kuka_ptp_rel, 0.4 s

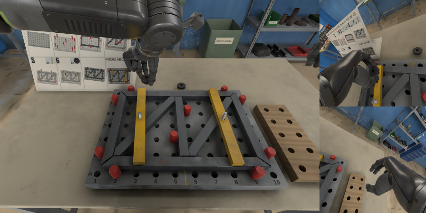R joints 115 74 -72 111 77 -97 49, 457 -391 232, 1 0 -100, 96 -29 0, 40, tips 15 19 124, 24 74 125, 6 74 126, -10 40 66, -21 39 59. L joints 132 13 -110 97 87 -89 111, 515 37 158, 1 0 -100, -85 -53 -1, 28, tips 15 -25 124, 24 -68 125, 5 -69 125, -10 -43 56, -22 -42 51. Torso joints 209. Base. Head 0 41. Camera 140 -2 442, 67 0 -74, 0 -100 0

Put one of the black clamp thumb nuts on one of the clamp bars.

R: PTP_REL {A1 -0.04, A2 -0.06, A3 -0.04, A4 -0.09, A5 -0.04, A6 0.04, A7 -0.02}
R: GRIP(39.3)
L: PTP_REL {A1 3.47, A2 1.17, A3 1.19, A4 13.04, A5 7.00, A6 -5.94, A7 18.88}
L: GRIP(13.2)
